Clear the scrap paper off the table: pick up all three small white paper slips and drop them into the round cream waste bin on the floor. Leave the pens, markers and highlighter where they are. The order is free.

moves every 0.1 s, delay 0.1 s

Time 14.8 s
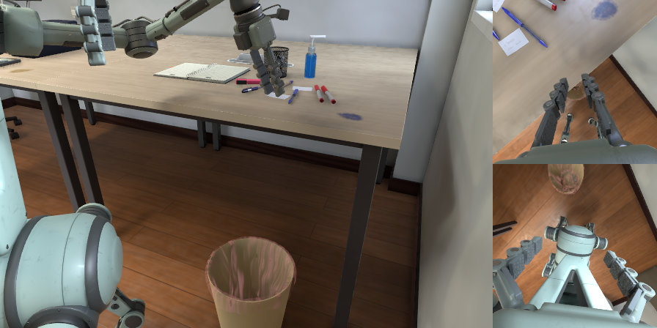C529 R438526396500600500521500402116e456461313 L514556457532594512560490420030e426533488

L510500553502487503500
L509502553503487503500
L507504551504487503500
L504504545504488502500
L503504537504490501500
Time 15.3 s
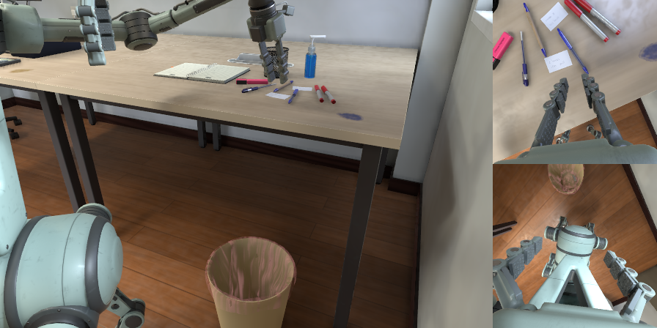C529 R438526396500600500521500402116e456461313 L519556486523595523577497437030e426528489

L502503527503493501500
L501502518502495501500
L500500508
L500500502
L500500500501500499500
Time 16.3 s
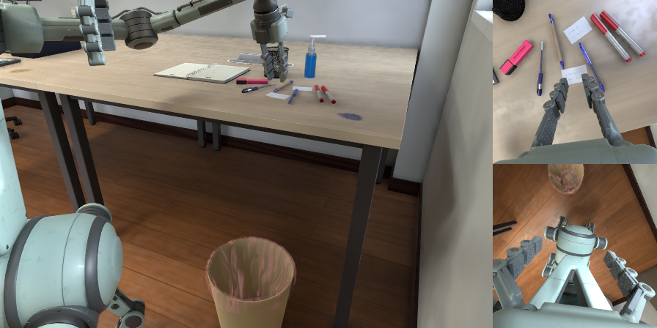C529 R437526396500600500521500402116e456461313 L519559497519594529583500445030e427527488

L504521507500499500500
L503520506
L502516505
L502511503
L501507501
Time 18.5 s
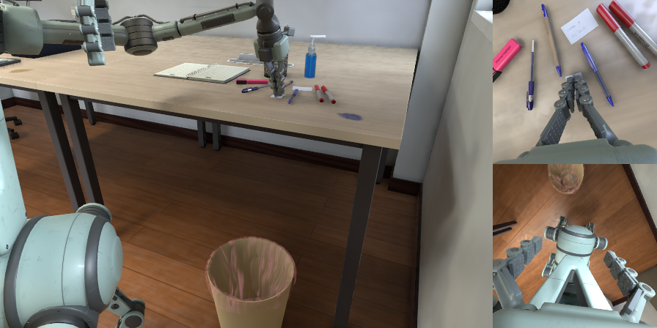C529 R437526396500600500521500402116e456461313 L522571501520594528584499445002e426531488

L499498499
L497491497
L496478494
L494469492
L495470492
L496477494
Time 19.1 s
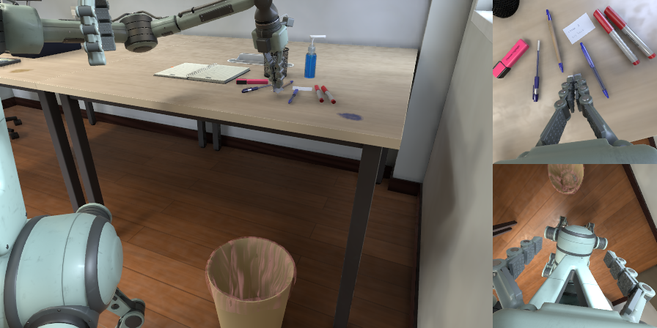C529 R437526396500600500521500402116e456461313 L520562498519594528584499445002e426528489

L498488496500500501500
L499496498
hold
hold
L499501492500501499500
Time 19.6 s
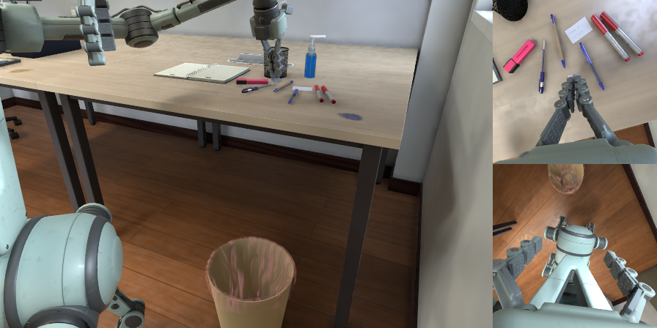C529 R438526396500600500521500402116e456461313 L519556497519594528584500445002e427526488

L497501482500502498500e495503504
L495501470499504497500e494505505
L494501460498507496500e493508505
L492501452499509495500
L491500449499509495500
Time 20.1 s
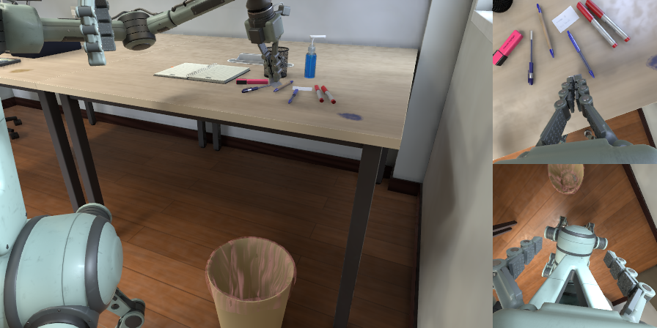C529 R438527396500600500521500402116e456461313 L517557484525593526580495440002e424528490

L491500447499511495500
L492501446500512496500
L492503446500513497500e505506494
L493506447501513498500e507506492
L495513449502513500500e512506487
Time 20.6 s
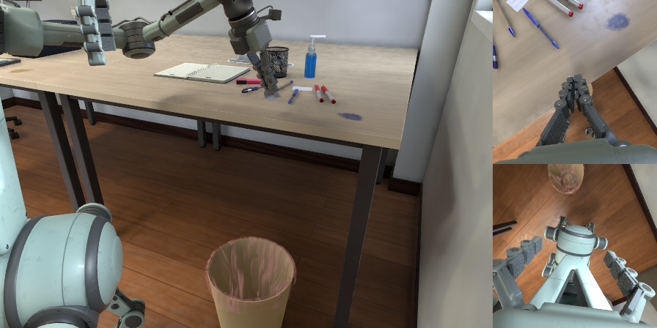C529 R438526396500600500521500402116e456461313 L512557455538590520565489425002e424533489

L497520451503512502500
L501530458504509506500
L504539467505506509500
L507546477506503511500
L507550485506501511500
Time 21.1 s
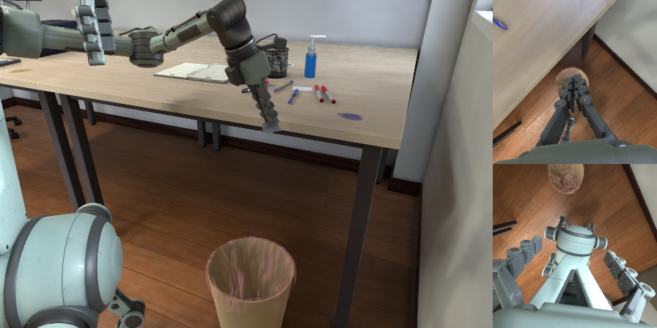C529 R437526396500600500521500402116e456461313 L511570431535592519550499413002e433538478

L506552491506499511500
L505553496506499510500e511512475
L503553499506499509500
L500553502505499508500
L498553503504499507500
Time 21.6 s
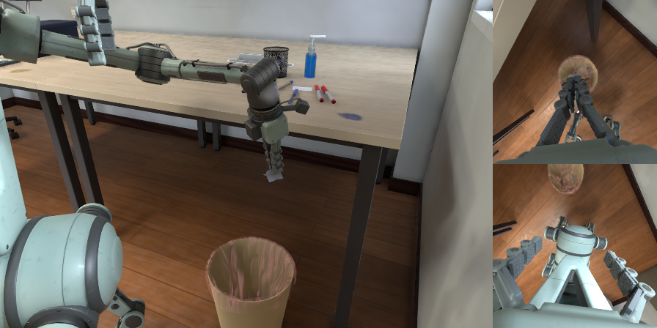C529 R438526396500600500521500402116e456461313 L514599426515594530549520415002e441546463

L496553505504499506500
L494553506504499505500
L492552507503500504500e496517487
L490552508503500502500e494517490
L488551508502500501500e493519491
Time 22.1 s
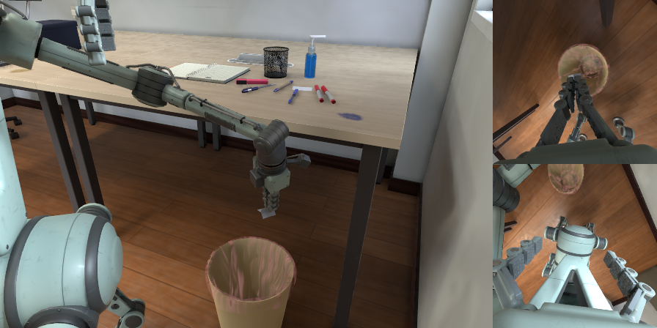C529 R438526396500600500521500402116e456461313 L512628429503593538547532418002e440556453

L486551508501500501500e491520492
L485550509501500501500e490520493
L484549509501501500500e489520494
L483547509501501499500
L484541508501501498500
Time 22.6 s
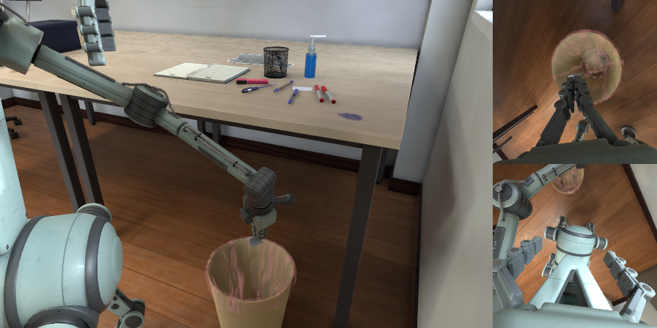C529 R438527396500600500521500402116e456461313 L504656434501591541546536419002e436567448

L486534506500501498500
L490525504
L493516504
L496508501
hold
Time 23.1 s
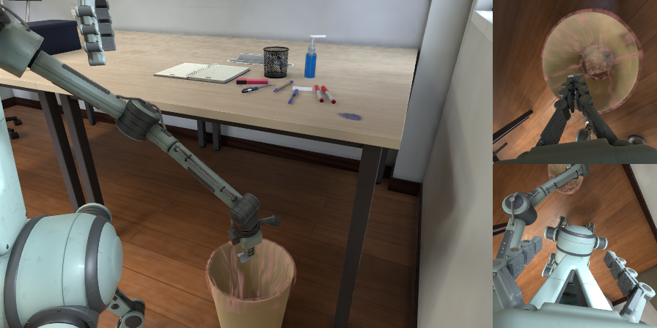C529 R438526396500600500521500402116e456461313 L497673437503591541546535418002e430574446

L500500500
hold
L500500500500500500532
L500500500
hold
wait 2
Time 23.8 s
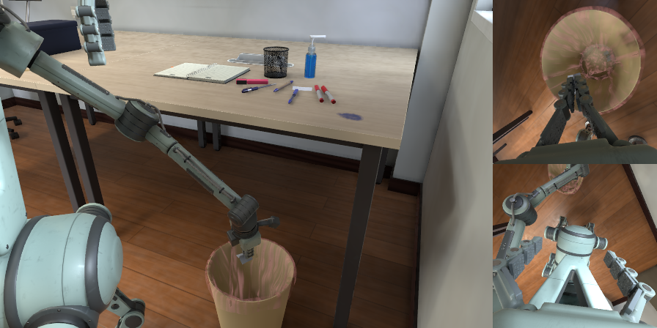C529 R438526396500600500521500402116e456461313 L497674437503591541546535418005e430574446

hold
hold
hold
hold
hold
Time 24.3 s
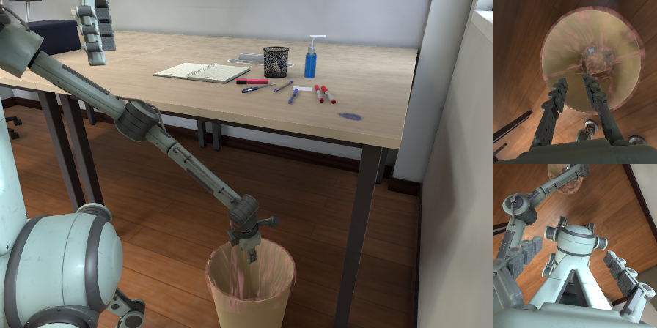C529 R438526396500600500521500402116e456461313 L497674437503591541546535418034e430574446

L504491498500500500492
L508482496
L513470493
L516461491e512483506
L517453490e514479506
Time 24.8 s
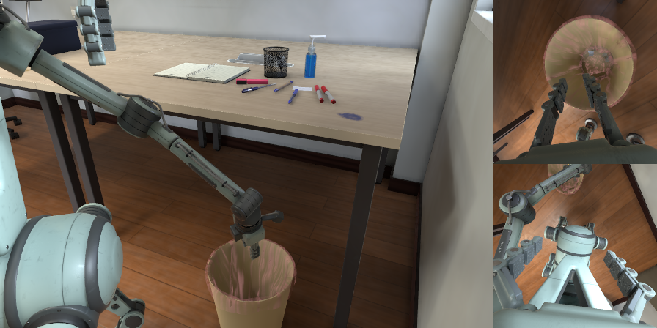C529 R438526396500600500521500402116e456461313 L500666435504591541546535418034e432571447

L518450490500500499500e513479506
L518449490e512480505
L516449490499499498500e511480506
L515448490498499497500e510479508
L514447491498499497500
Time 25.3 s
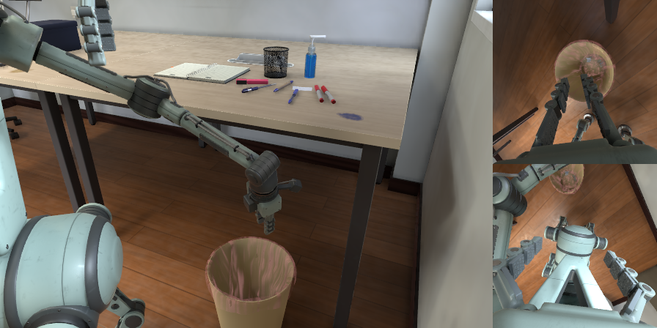C529 R438527396500600500521500402116e456461313 L510639430506591540547533418026e438560451

L513447491497499496500
L512447492497499495500
L510446494496499494500
L508446495495499493500e502480516
L506446496495499491500e501479518
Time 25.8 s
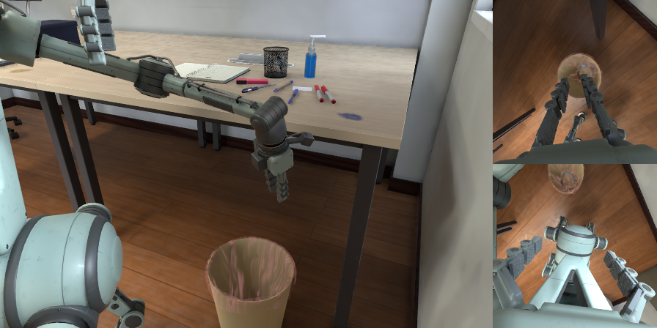C529 R438526396500600500521500402116e457461313 L516609425514593535551524417026e442550457

L505446499495499491500
L504445502495499490500
L503446506495498489500
L502447513495498489500
L502451520496498490500e491482523
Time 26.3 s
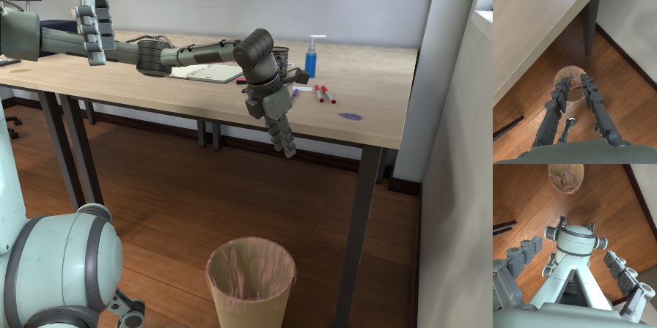C529 R438526396500600500521500402116e456461313 L519579425531591526555505417026e440540467

L504457530498497492500
L507466539500496495500
L510477547502495498500
L512485552503493500500
L512492554503493500500
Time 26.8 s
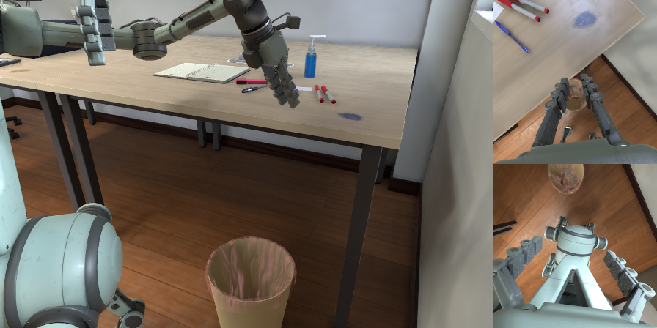C529 R438526396500600500521500402116e456461313 L522558443541588526560496420026e435532479

L512497554503493501500e493491510
L512500555503493501500e495491508
L513501553503493500500e496492506
L512502554503493499500
L512502555503493499500
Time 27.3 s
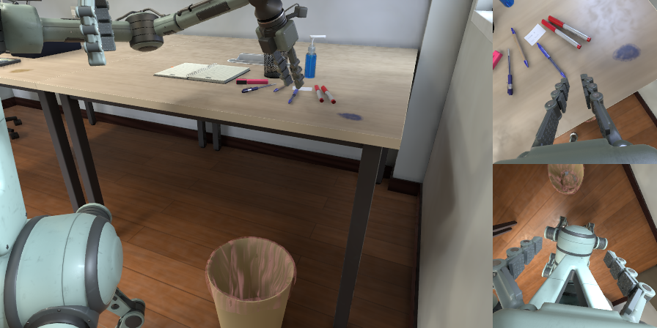C529 R438527396500600500521500402116e456461313 L528556473535587535571500429026e432527483

L512503554503493498500
L512503551503493497500
L511502546503494497500
L509501538502495497500
L507501528502497497500
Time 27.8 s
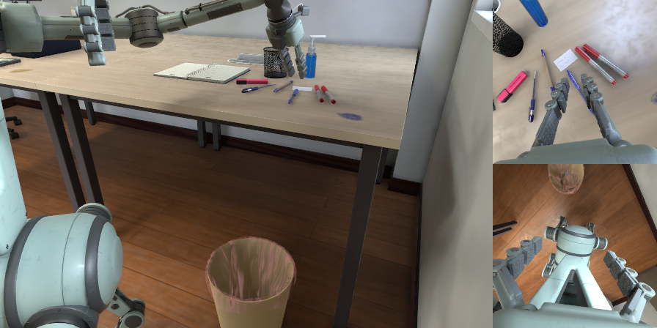C529 R438526396500600500521500402116e456461313 L534557502532584543579501439026e432525483

L505501518502498498500
L503500508
L501500502
hold
hold
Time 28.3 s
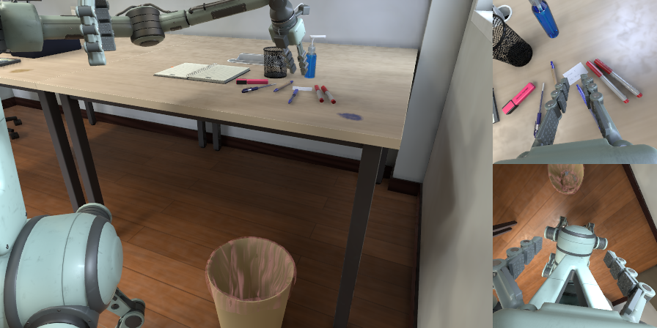C529 R438526396500600500521500402116e456461313 L537557511533582546581500442026e433524482

hold
hold
L502505503
L505511507500499500500
L507516509
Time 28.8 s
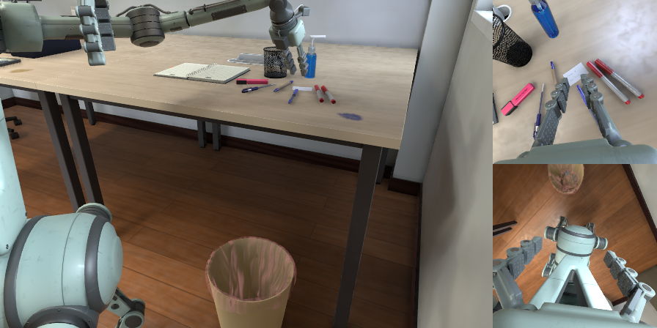C529 R437526396500600500521500402116e456461313 L537559512533582546582500442026e433524482

L508518510500499500500
L507518510
L506516508
L505512507
L504510505
